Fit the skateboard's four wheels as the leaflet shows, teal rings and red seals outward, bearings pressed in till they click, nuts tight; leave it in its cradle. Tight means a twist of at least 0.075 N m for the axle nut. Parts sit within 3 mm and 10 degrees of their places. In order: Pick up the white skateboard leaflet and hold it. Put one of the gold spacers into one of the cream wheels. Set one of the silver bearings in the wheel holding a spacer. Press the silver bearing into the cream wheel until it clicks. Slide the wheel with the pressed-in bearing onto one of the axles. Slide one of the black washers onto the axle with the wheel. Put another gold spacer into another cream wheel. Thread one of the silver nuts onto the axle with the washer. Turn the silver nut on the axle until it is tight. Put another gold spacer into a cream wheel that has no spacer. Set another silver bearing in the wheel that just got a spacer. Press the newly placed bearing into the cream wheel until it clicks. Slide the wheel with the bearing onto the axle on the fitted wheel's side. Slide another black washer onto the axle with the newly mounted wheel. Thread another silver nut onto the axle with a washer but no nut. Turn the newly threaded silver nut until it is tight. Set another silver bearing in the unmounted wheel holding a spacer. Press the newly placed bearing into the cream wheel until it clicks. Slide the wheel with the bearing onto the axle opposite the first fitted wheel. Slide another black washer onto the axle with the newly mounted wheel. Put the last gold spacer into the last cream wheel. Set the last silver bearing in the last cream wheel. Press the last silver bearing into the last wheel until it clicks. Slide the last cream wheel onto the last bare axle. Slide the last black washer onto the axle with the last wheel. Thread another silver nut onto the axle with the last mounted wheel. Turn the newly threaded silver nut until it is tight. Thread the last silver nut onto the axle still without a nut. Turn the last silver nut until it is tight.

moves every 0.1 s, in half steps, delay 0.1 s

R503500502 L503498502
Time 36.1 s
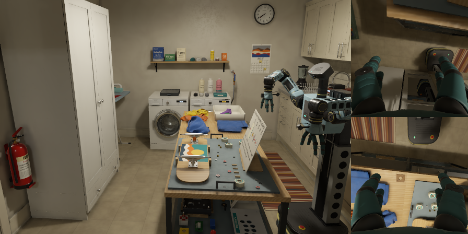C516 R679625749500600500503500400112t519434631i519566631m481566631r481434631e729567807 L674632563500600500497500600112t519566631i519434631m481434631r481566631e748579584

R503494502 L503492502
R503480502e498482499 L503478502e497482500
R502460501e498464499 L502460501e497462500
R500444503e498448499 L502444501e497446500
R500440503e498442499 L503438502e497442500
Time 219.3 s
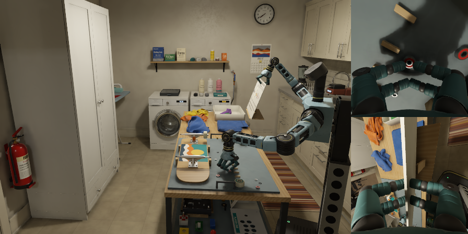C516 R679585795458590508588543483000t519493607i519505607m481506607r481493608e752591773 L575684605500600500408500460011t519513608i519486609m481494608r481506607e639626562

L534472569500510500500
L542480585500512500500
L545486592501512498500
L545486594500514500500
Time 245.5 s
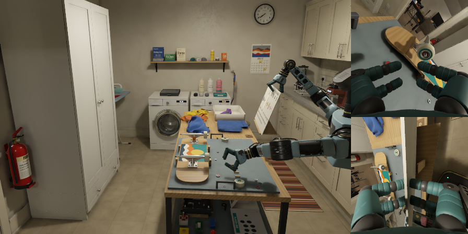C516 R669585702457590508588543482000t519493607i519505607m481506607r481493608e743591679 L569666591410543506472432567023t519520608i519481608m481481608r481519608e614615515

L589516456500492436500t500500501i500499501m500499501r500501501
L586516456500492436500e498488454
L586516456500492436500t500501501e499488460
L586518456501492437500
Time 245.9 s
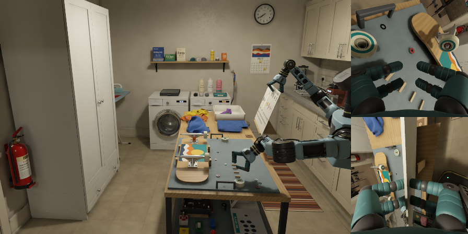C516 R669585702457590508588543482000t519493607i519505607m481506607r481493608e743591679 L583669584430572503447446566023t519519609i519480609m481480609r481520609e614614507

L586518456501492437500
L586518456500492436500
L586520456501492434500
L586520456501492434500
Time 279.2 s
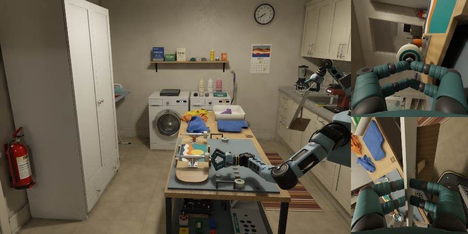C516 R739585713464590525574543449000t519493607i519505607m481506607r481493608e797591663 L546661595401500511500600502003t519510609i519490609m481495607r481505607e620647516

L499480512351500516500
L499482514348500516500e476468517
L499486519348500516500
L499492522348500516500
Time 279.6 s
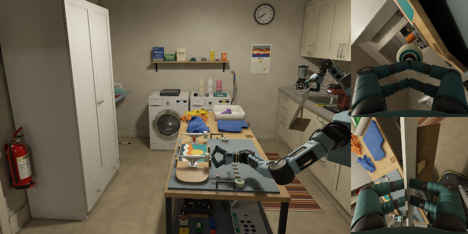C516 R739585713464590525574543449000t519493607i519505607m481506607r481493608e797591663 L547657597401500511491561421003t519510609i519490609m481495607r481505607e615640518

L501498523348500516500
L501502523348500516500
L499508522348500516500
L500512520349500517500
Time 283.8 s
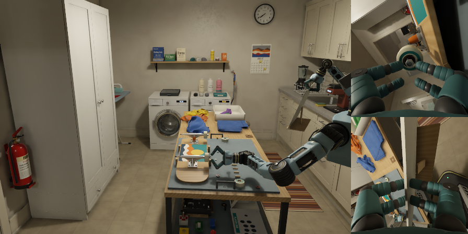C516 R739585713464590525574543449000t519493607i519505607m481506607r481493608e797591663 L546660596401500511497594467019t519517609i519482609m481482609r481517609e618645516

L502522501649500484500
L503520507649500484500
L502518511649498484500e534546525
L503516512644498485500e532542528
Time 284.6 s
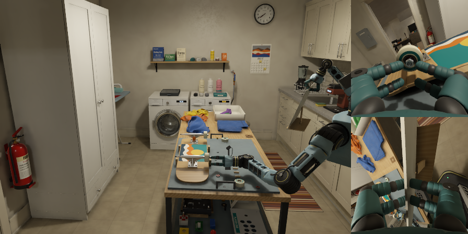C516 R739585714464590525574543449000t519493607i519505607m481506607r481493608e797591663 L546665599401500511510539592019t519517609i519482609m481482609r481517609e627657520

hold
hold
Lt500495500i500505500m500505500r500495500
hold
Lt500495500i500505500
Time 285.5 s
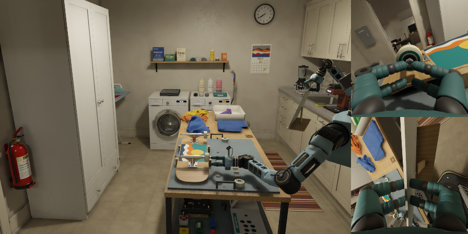C516 R739585714464590525574543449000t519493607i519505607m481506607r481493608e797591663 L546666599401500511511538592005t519510609i519489609m481489609r481511609e627657520

Li500499500m500505500r500495500
Lt500498498i500502498m500501499r500499499
Lt500494497i500507496m500504496r500496496
Lt500495498i500505498m500502497r500498497
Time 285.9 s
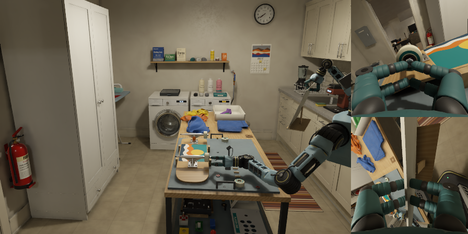C516 R739585714464590525574543449000t519493607i519505607m481506607r481493608e797591663 L546666599401500511511538592004t519509609i519490608m481493609r481507609e627657520

hold
L499498494486500502500i500506497m500503498r500497498
L497494490459500505500t500495497i500507496
L497490488425500508500m500504497r500496497
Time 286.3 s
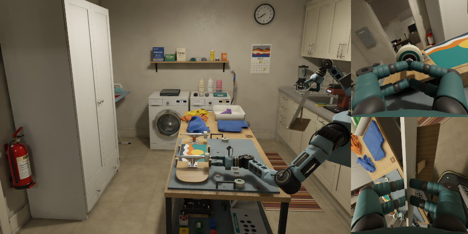C516 R739585714464590525574543449000t519493607i519505607m481506607r481493608e797591663 L547665598401500511510545589003t519509609i519490609m481494608r481506608e627656520

L496486485391500510500i500508495
L496482485370500512500t500494496i500509494m500505496r500495496
L496478485359500514500e465454487
L497476490353500515500t500493495i500510493m500506495r500494495e464452491
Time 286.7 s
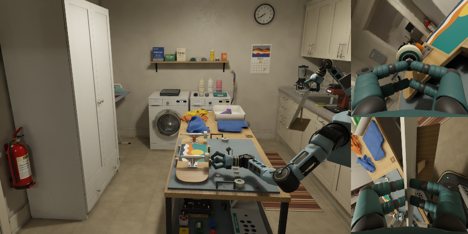C516 R739585713464590525574543449000t519493607i519505607m481506607r481493608e797591663 L546664596401500512506585552003t519509609i519490609m481494607r481506607e624653518

L496474495353500515500
L497474500353500515500i500511492m500507495r500493495
L498476506353500515500
L499478509353500515500
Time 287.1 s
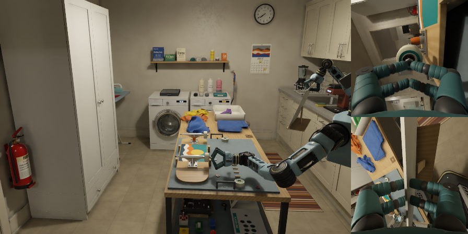C516 R739585713464590525574543449000t519493607i519505607m481506607r481493608e797591663 L546660596401500512497596473003t519509609i519490609m481494607r481505607e618645516

L499480514352500517500
L500486517352500517500
L500490520353500515500
L499494522353500515500e483478527
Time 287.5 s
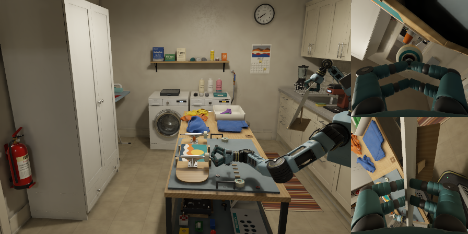C516 R739585713464590525574543449000t519493607i519505607m481506607r481493608e797591663 L546657599401500511489535407003t519509609i519490609m481494607r481505607e615640519

L501500523353500515500e483478530
L501504523353500515500
L500510520353500515500
L500514517353500515500
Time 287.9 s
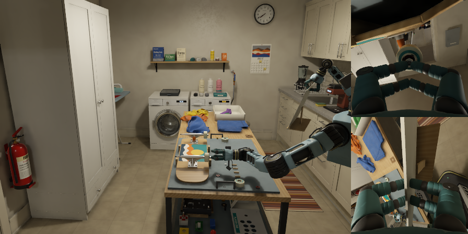C516 R739585714464590525574543449000t519493607i519505607m481506607r481493608e797591663 L547657602401500511490454412003t519509609i519490609m481494607r481505607e612637523

L499518514353502515500
L499522512353502515500
L498524506353502515500
L497524500353500515500
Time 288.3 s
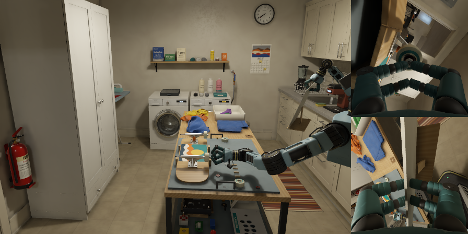C516 R739585714464590525574543449000t519493607i519505607m481506607r481493608e797591663 L547660605401500511497403474003t519509609i519490609m481494607r481505607e611635527

L498524496353500515500
L497524490353500515500
L496522485353500515500e491478509
L496516485379500511500
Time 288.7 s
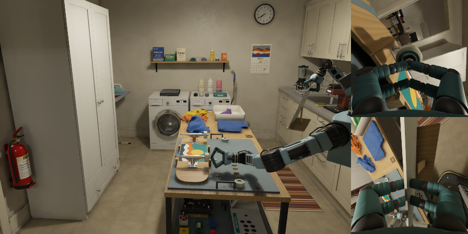C516 R739585714464590525574543449000t519493607i519505607m481506607r481493608e797591663 L547663604401500511506416554003t519509609i519490609m481494607r481505607e610633528

L497510488424500507500
hold
hold
hold
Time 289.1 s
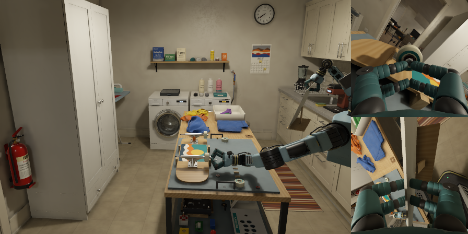C516 R739585714464590525574543449000t519493607i519505607m481506607r481493608e797591663 L547665603401500511509439579003t519509609i519490609m481494607r481505607e610631529

hold
Lt500494496i500509494m500506496r500494496
L497500498506500499500t500498499i500503498m500502499r500498499
L498498499514500498500t500501500i500499500m500499500r500501500
L497496500530500497500t500504500i500496500m500497500r500503500
L499490504569500493500t500506500i500494500m500495500r500505500
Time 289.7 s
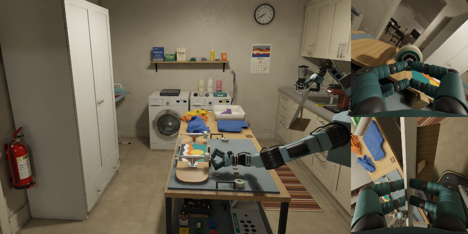C516 R739585714464590525574543449000t519493607i519505607m481506607r481493608e797591663 L547665603401500511508437577004t519510609i519490609m481493607r481507608e610631529

L500486507607500488500t500509500i500490500m500491500r500509500
L503480507635500487500i500494500m500492501r500509501
L502476504647500485500t500503500i500497500m500494501
L501474498649500484500m500496501r500504501
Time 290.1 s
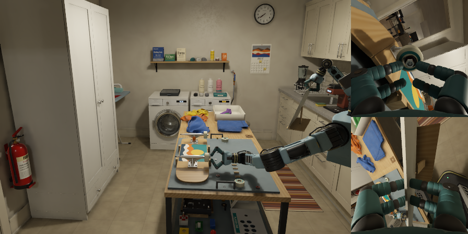C516 R739585714464590525574543449000t519493607i519505607m481506607r481493608e797591663 L547662605401500511502402519021t519518609i519482609m481485608r481516608e611634528

L499474494651500486500t500499500i500501500m500498501
L500476490651500486500r500501501e506510485
L499480484651500486500
L500482480649500484500
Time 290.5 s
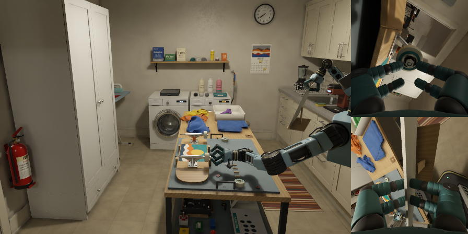C516 R739585713464590525574543449000t519493607i519505607m481506607r481493608e797591663 L546658604401500511493421439019t519517609i519482609m481483609r481517609e612636525

L499486477649500484500
L499490474649500484500
L497494473649500484500
L497500473651498486500
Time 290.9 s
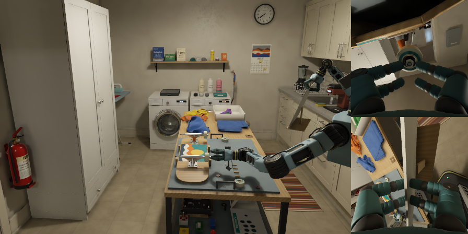C516 R739585713464590525574543449000t519493607i519505607m481506607r481493608e797591663 L546656601401501511489494401019t519517609i519483609m481483609r481518609e613638520

L499506474651500486500e513518482
L499510477651498486500
L500514480649500484500
L499518484649500484500
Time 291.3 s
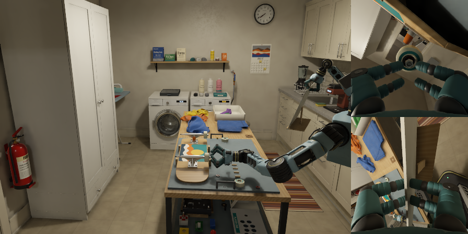C516 R739585713464590525574543449000t519493607i519505607m481506607r481493608e797591663 L546658597401500511492572431019t519517609i519483609m481483609r481518609e616642517

L499520487649500484500
L500522490651500486500
L501524496651500486500e525540506
L502522501651500486500e526542512
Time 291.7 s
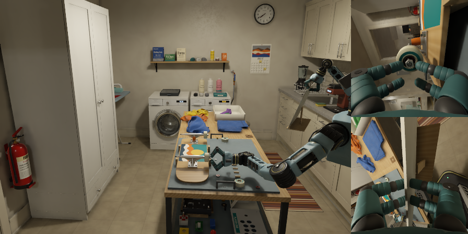C516 R739585713464590525574543449000t519493607i519505607m481506607r481493608e797591663 L546661596401500511500600497019t519517609i519483609m481483609r481518609e619646516

L503520507649500484500e530542517
L502518511649500484500e534546522
L503516512642500484500e536544526
L503512510604500489500e526532522
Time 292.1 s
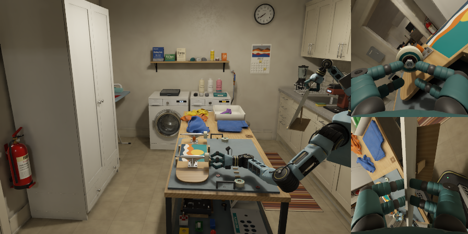C516 R739585713464590525574543449000t519493607i519505607m481506607r481493608e797591663 L546665598401500511509560579019t519517609i519483609m481483609r481518609e625655519

hold
hold
hold
hold
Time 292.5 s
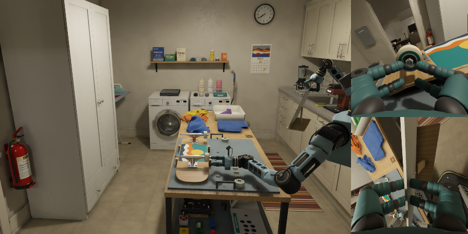C516 R739585714464590525574543449000t519493607i519505607m481506607r481493608e797591663 L546666599401500512511538592019t519517609i519483609m481483609r481518609e627657521

hold
Lt500495500i500505500m500505500r500495500
hold
Lt500495500i500505500r500495500
Lt500495500i500505500m500505500r500495500
Lt500495500i500505500m500505500r500495500
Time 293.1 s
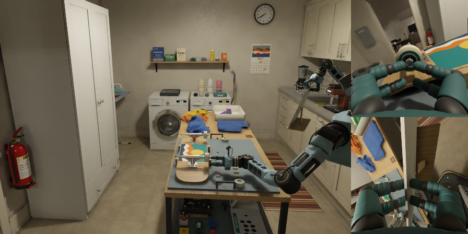C516 R739585714464590525574543449000t519493607i519505607m481506607r481493608e797591663 L546666599401500512511538592009t519512609i519487609m481487609r481513609e627657521

Lt500495500i500505500m500505500r500495500
Lt500501500i500499500m500505500r500495500
Lm500505500r500495500
Lt500498498i500503498m500502499r500498498
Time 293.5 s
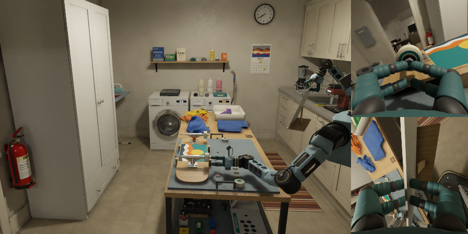C516 R739585714464590525574543449000t519493607i519505607m481506607r481493608e797591663 L546666599401500512511538592004t519510609i519490609m481493609r481508609e627657521

Lt500494497i500507496m500504496r500495496
L499498494486500502500t500495499i500505498m500502497r500498497
L499496492460500504500t500496498i500505497r500497497
L498490486425500508500i500506497m500503498
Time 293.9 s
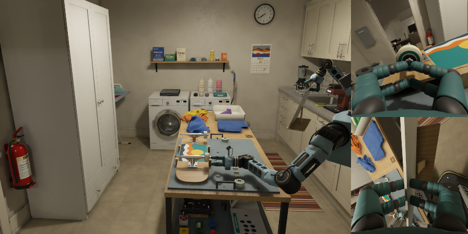C516 R739585714464590525574543449000t519493607i519505607m481506607r481493608e797591663 L546666599401500512511540591003t519509609i519490609m481494608r481506608e627657520

L497486483391500510500t500496497i500507496m500503497r500496497
L497482483369500514500t500495497i500508495m500504497e466458485
L496478485358500516500e465454487
L497476490355500516500t500494496i500509494m500505496r500495496e464454491
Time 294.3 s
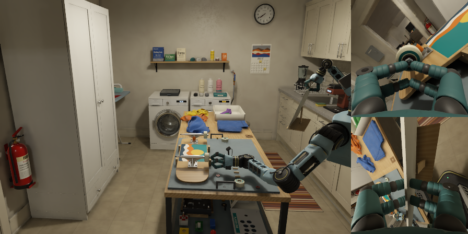C516 R739585713464590525574543449000t519493607i519505607m481506607r481493608e797591663 L546664596401500512506585552003t519509609i519490609m481494607r481506608e622650517

L496474495353500515500e468458497
L497474500353500515500t500494495i500510493m500506495r500494495e472462502
L498476506353500515500e475464507
L499478512353500515500t500493495i500511492m500507495r500493495
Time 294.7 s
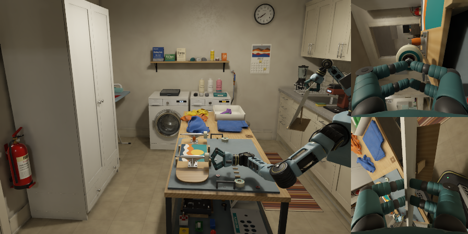C516 R739585713464590525574543449000t519493607i519505607m481506607r481493608e797591663 L546660596401500512498598483003t519509609i519490609m481494607r481506607e618645516

L499480514353500515500
L500484517352500517500t500492494i500512491m500508494r500492494
L500490520352500517500
L501494523352500517500
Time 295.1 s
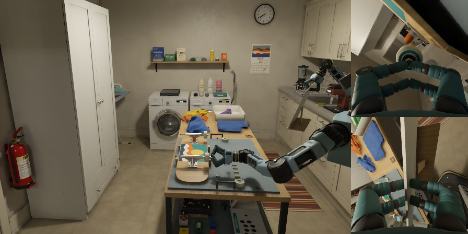C516 R739585713464590525574543449000t519493607i519505607m481506607r481493608e797591663 L546657598401501512491554416003t519509609i519490609m481495607r481506607e615640518

L501500523353500515500
L501506523353500515500
L499510522353500515500e488482531
L499514519353500515500
